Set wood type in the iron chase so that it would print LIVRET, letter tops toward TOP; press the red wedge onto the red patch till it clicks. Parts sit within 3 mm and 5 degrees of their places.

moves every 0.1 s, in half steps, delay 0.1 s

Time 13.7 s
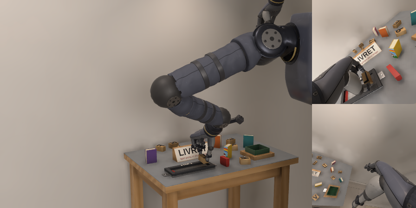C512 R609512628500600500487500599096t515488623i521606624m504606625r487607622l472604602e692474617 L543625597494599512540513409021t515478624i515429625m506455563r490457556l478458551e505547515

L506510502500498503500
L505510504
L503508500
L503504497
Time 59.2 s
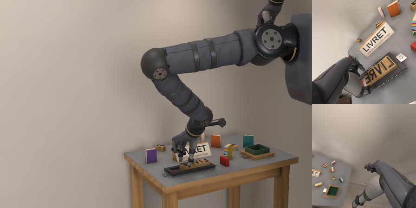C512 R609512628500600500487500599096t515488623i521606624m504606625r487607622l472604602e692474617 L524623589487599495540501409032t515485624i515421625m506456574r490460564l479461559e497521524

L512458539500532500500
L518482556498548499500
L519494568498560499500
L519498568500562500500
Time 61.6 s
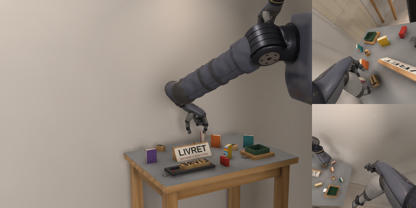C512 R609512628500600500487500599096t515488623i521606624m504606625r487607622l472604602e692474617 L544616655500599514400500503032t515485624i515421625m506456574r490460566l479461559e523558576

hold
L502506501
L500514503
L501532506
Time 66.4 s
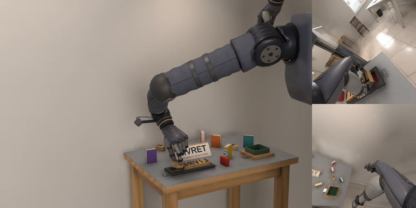C512 R609512628500600500487500599096t515488623i521606624m504606625r487607622l472604602e692474617 L516625586518598493459514590021t515478624i516429625m506455563r490457556l478459551e504549543

hold
hold
L502504501498500499500
L504508501
L504510501500500497500
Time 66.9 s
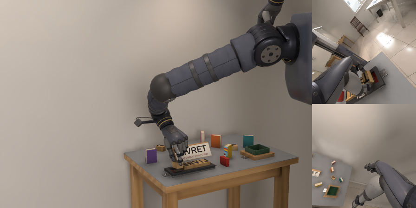C512 R609512628500600500487500599096t515488623i521606624m504606625r487607622l472604602e692474617 L516626586519598493459515590021t515478624i516429625m506455563r490457556l478459551e504549544

L503508503
L502504504
L500502503502500501500
L500502500507498504500
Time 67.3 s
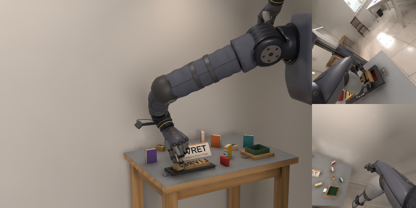C512 R609512628500600500487500599096t515488623i521606624m504606625r487607622l472604602e692474617 L517628586520598493459515590021t515478624i516429625m506455563r490457556l478459551e505550545

L501502496513498506500
L502504494516500508500
L504504493515500507500
L504506495509500505500
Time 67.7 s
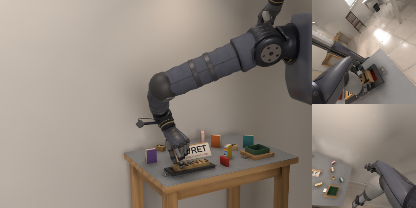C512 R609512628500600500487500599096t515488623i521606624m504606625r487607622l472604602e692474617 L517629586515599503459504591021t515478624i516429625m506455563r490457556l478459551e503548541

L501506498
L503506500
L504504501
L506502502
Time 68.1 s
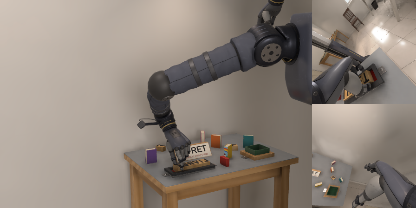C512 R609512628500600500487500599096t515488623i521606624m504606625r487607622l472604602e692474617 L518630586514599505458501591021t515479624i516429625m506455563r490457556l478459551e503546539

L504500501
L503500500
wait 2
Lt501491499i501508499
Lt499500500i500501500
Lt500502500i500499500
Lt500502500i500497500
Lt500503500i500496500
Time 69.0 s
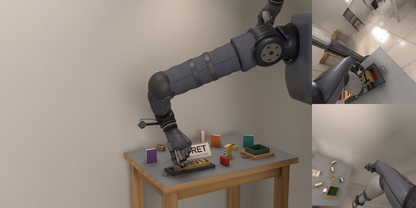C512 R609512628500600500487500599096t515488623i521606624m504606625r487607622l472604602e692474617 L518630586514599505458501591024t515481624i516428625m506455563r490457556l478459551e503547539

Lt500504500i500495500m500501503r500501502l500501502
Lt499505500i499496500m500501507r500503503l500501504
Lt499505500i499497500m500502507r500501505l500501503
Lm500501507r500501503l501501505
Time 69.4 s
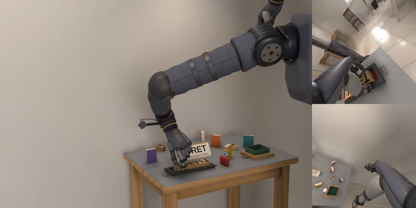C512 R610512628500600500487500599096t515488623i521606624m504606625r487607622l472604602e692474617 L518630586514599505458501591029t515484624i516423625m506456566r490458558l478459553e503547539

Lt500502500m500500505r500500502l501501504
L500494500t500499500r500499504l501501504
L500482500r500499503l500500502
L502462501m500500501r500500503
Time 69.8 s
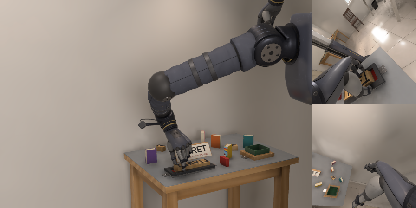C512 R609512628500600500487500599096t515488623i521606624m504606625r487607622l472604602e692474617 L518630586514599505458501591033t515487624i515422625m506457573r490459562l479461558e503547539

L504438501t500499500l500500501
L521436507
L548456514r500501501
L576476524500498500500
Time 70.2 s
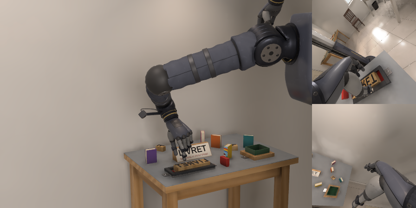C512 R609512628500600500487500599096t515488623i521606624m504606625r487607622l472604602e692474617 L520619587513599505458501591031t515486624i515422625m506457574r490459565l478461560e501541537

L594490533r500501501
L603498535500498500500
L607500534500498500500e523540545
L603498533500496500500
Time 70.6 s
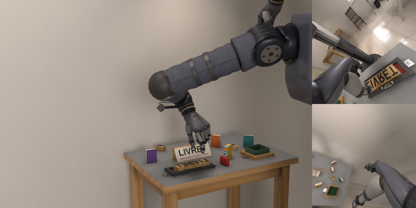C512 R609512628500600500487500599096t515488623i521606624m504606625r487607622l472604602e692474617 L539615593513599506457501590031t515486624i515422625m506457574r490460566l478461560e504548543

L595498532
L576498524
L547498515
L523500506
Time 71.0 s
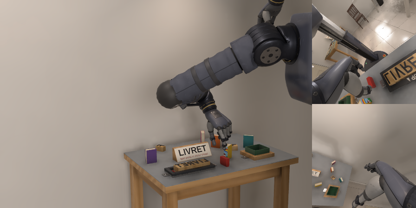C512 R610512628500600500487500599096t515488623i521606624m504606625r487607622l472604602e692474617 L560615599513599506456501590031t515486624i515422625m506457574r490460566l478461560e510556553

hold
hold
hold
L500500500502498501500
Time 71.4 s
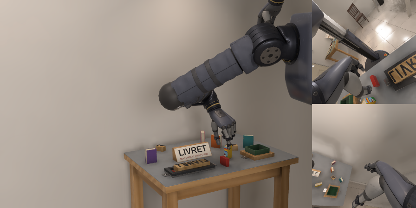C512 R609512628500600500487500599096t515488623i521606624m504606625r487607622l472604602e692474617 L563615600513599506456501590031t515486624i515422625m506457574r490460566l478461560e511558554

hold
L500500500500500500500
L500502500
L500508500
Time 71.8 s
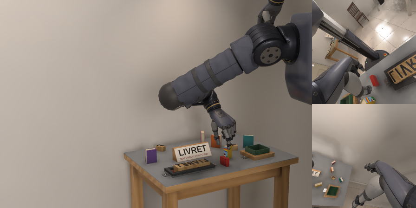C512 R610512628500600500487500599096t515488623i521606624m504606625r487607622l472604602e692474617 L563615600512599506455500589031t515486624i515422625m506457574r490460566l478461560e511558554

L502522501
L506540502
L507552504
L506554502
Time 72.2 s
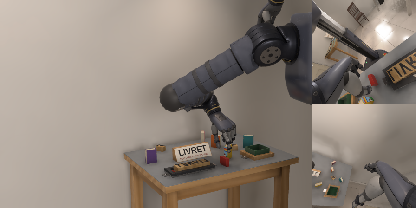C512 R609512628500600500487500599096t515488623i521606624m504606625r487607622l472604602e692474617 L563622600513599506455500589031t515486624i515422625m506457574r490460566l478461560e514561555

L506544502
L504528501
L503514500
hold
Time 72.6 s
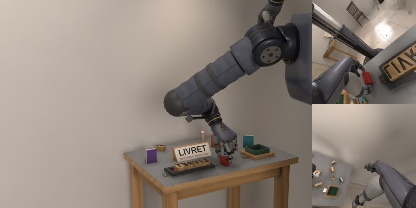C512 R609512628500600500487500599096t515488623i521606624m504606625r487607622l472604602e692474617 L565630601513599506455500589031t515486624i515422625m506457574r490460566l478461560e516564555

hold
hold
Lt500495500i500505500
hold
Lt500495500i500505500
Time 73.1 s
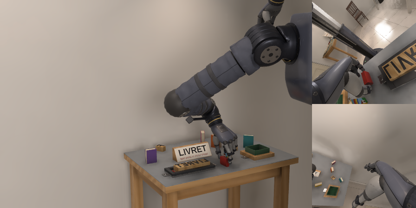C512 R609512628500600500487500599096t515488623i521606624m504606625r487607622l472604602e692474617 L565630601512599506455500589028t515484624i515424626m506457574r490460566l478461560e516564555

Lt500496500i500506500
Lt500496500i500506500
Lt500501500i500503500
Lt501488498i502512497m500500499r500500499l501500499
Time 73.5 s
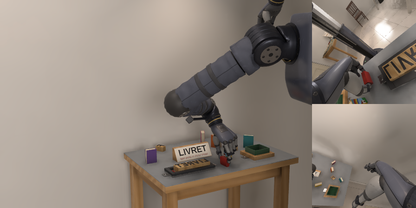C512 R609512628500600500487500599096t515488623i521606624m504606625r487607622l472604602e692474617 L565630601512599506455500589023t515480624i515428626m506457574r490460566l478461560e516564555

Lt502475493i503525492m500500497r500500497l501500497
Lt504464488i505533487
Lm500500497r500500497
L500490500t503464488i506534487m500500497r500500497l501500497
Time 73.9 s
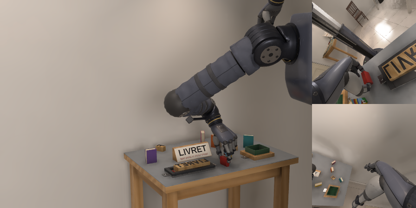C512 R609512628500600500487500599096t515488623i521606624m504606625r487607622l472604602e692474617 L564630601512599506455500589020t515479624i514430625m506457571r490460563l479461557e516564555

L497474500t503465488m500500497
L493450496m500500497r500500497
L488424493m500500497r500500497l500500498
L469424487498500499500
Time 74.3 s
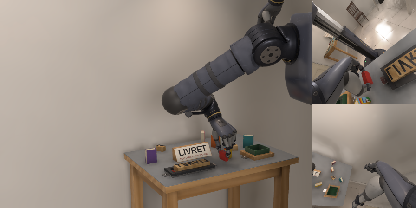C512 R609512628500600500487500599096t515488623i521606624m504606625r487607622l472604602e692474617 L563619600512599506455500589020t515478624i516430625m506457567r491460560l479461554e512559554

L443452481497502497500m500500497r500499498l500500498
L418478474493502496500
L397494467491502495500
L386500466491502495500m500499498r499499499l500499499
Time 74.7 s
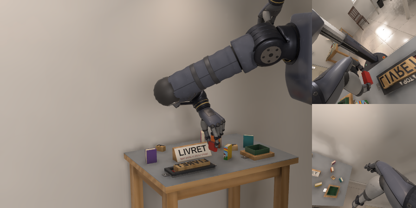C512 R610512628500600500487500599096t515488623i521606624m504606625r487607622l472604602e692474617 L549613596514599503456504590020t515478624i516430625m506457564r491460558l479461553e507553549

L383502463491504498500
L386500463491504498500
L390500464493504496500t504465487m500499500r500499499l500499499
L409510472494502498500
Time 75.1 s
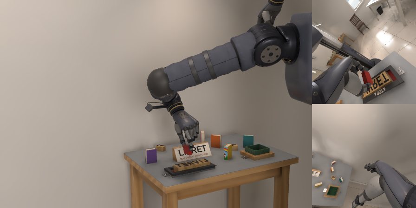C512 R609512628500600500487500599096t515488623i521606624m504606625r487607622l472604602e692474617 L524613588518598496459511590020t515478624i516430625m506456563r490459557l479460552e502544541

L440528482494502501500
L469538490r500498499l500499500
L491534498
L500522500
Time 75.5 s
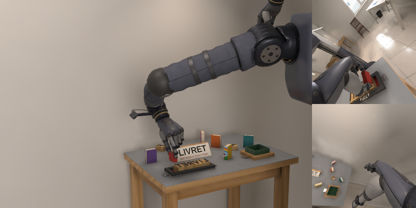C512 R609512628500600500487500599096t515488623i521606624m504606625r487607622l472604602e692474617 L512619584518598493460514591020t515478624i516430626m506455563r490457556l478458551e502545541

L503510500500500500500
hold
hold
hold
L500504500498498499500
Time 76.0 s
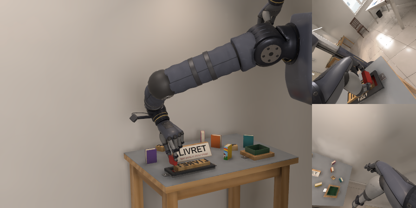C512 R609512628500600500487500599096t515488623i521606624m504606625r487607622l472604602e692474617 L512621584519598493460514591020t515478624i516430626m506455563r490457556l478458551e503546541

L500510500498494499500
L500514500t505466488
L500514500
L503512503
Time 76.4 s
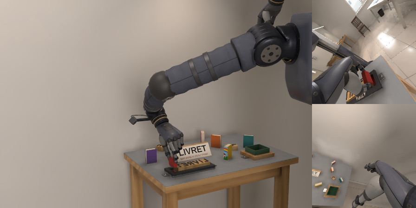C512 R609512628500600500487500599096t515488623i521606624m504606625r487607622l472604602e692474617 L512623584519598493457515589020t515478624i516430625m506455563r490457556l478458551e503547542

L504510501
L502510501
L502510501
L500506503
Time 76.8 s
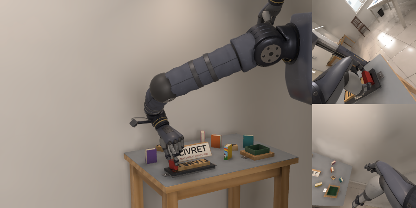C512 R609512628500600500487500599096t515488623i521606624m504606625r487607622l472604602e692474617 L512626584519598493458515589021t516478624i516430625m506455563r490457556l478458551e504549543

hold
L500500500506500502500
L503502497513500506500
L502502494516500508500
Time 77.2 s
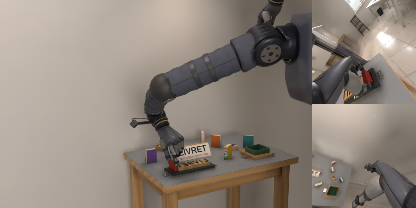C512 R609512628500600500487500599096t515488623i521606624m504606625r487607622l472604602e692474617 L512626585517598497457510590020t516478624i516430625m506455563r490457556l478458551e503548541

L502504494515500507500
L501504496509500505500
L501504496
L500504497
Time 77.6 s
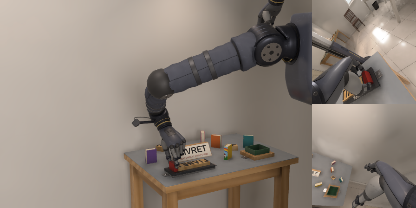C512 R609512628500600500487500599096t515488623i521606624m504606625r487607622l472604602e692474617 L513627584514599504457502590021t516478624i516430625m506455563r490457556l478458551e502545537

L500504500
hold
hold
hold
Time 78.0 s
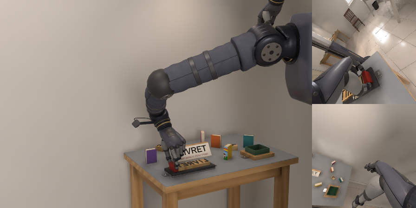C512 R610512628500600500487500599096t515488623i521606624m504606625r487607622l472604602e692474617 L513628584514599504457502590021t516478624i516430625m506455563r490457556l478458551e502545537

L500504497505502494500
L501508496510506488500
L500510497
L501514498503502497500
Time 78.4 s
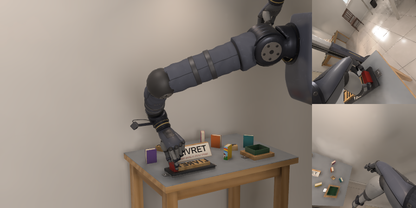C512 R610512628500600500487500599096t515488623i521606624m504606625r487607622l472604602e692474617 L513628584519598509460500591021t516478624i516430625m506455563r490457556l478458551e502544536

L503518500
L503522500e502504507
L501524498t503466488i505534486
L503526500
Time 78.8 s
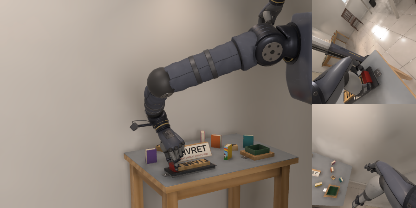C512 R610512628500600500487500599096t515488623i521606624m504606625r487607622l472604602e692474617 L513629584519598509460499592020t515478624i515430625m506455563r490457556l478458551e502544537

hold
L503524500
L503520500
L503516500
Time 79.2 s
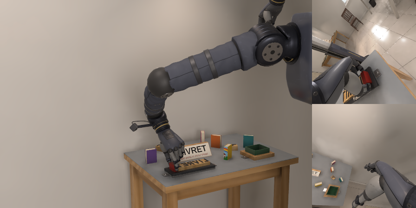C512 R610512628500600500487500599096t515488623i521606624m504606625r487607622l472604602e692474617 L512629583519598509460499592021t514479624i514431625m506455563r490457556l478458551e502544537

L504510501
L504504501
L503502500
L503500500
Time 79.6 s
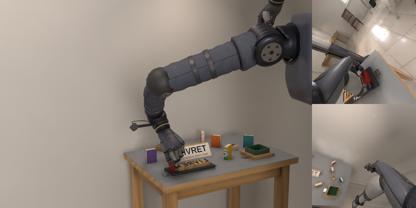C512 R609512628500600500487500599096t515488623i521606624m504606625r487607622l472604602e692474617 L513629583519598509460500592021t515479624i514431625m506455563r490457556l478458551e502544537

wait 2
Lt502472492i505526491m500500499
Lt501479495i503520495
L503498500t501483497i503515497
L502496501t500486497i501512497
L502492501t500488498i501510498
L502490501t499490498i500508498
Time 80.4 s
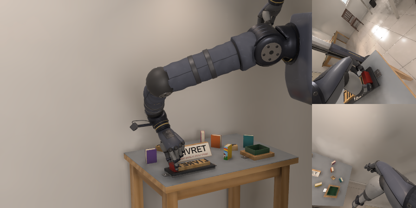C512 R609512628500600500487500599096t515488623i521606624m504606625r487607622l472604602e692474617 L513629583520598509460500592022t516480624i516430625m506455562r490457556l478458551e501543537

L502490501t499491499i500507499m500500501
L503490500t499492499r500501501
Lt499493499i501507499m500500502l501501501
Lt499494499i501506499m500501502r500501502
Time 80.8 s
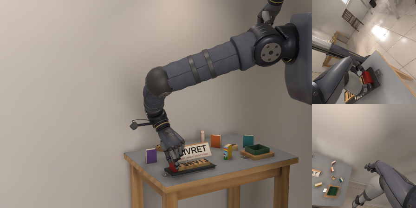C512 R609512628500600500487500599096t515488623i521606624m504606625r487607622l472604602e692474617 L513628583520598509460500592023t516480625i515429626m506455563r490457556l478458551e501543536

L500496500m500501503l501501502
Lr500500502
Lt499495499i500504499
Lt500499500i500502500m500500499r500500499l500500499
Lt500501500i500499500
Lt500502500i500498500
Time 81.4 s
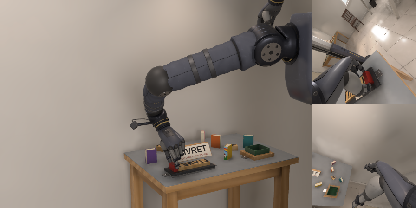C512 R609512628500600500487500599096t515488623i521606624m504606625r487607622l472604602e692474617 L513627583520598509460500592023t515481625i515429626m506456566r490458558l479459553e501542536

Lt500503500i500497500
Lt500505500i500496500
Lt500508500i500490500m500500504r500502503l500500502
Lt500505500i500492500m500500506r500502506l500501505
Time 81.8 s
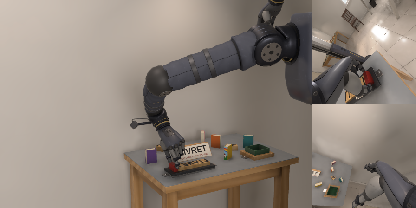C512 R609512628500600500487500599096t515488623i521606624m504606625r487607622l472604602e692474617 L513627584520598509460500592029t515485625i515425626m506456565r490458557l478459552e501542536

Lm500500506
Lm500500505r500500504
Lm500500504r500499503l500500502
L501492498t500499500r500500502
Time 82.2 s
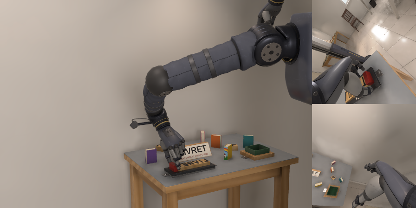C512 R609512628500600500487500599096t515488623i521606624m504606625r487607622l472604602e692474617 L513627583520598509460500592037t515489625i515418626m506456571r490460563l478460557e501542536

L500480500r500500502l500500502
L493452496
L485428490l501501501
L470416483
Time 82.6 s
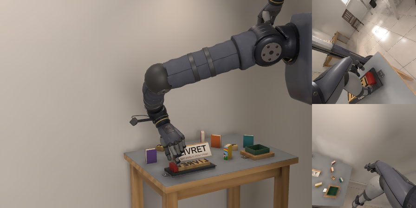C512 R609512628500600500487500599096t515488623i521606624m504606625r487607622l472604602e692474617 L512620583520598509460500592036t515488625i515418626m506456574r491460566l478460559e499536533

L459420477
L464444481
L477472487
L488490495
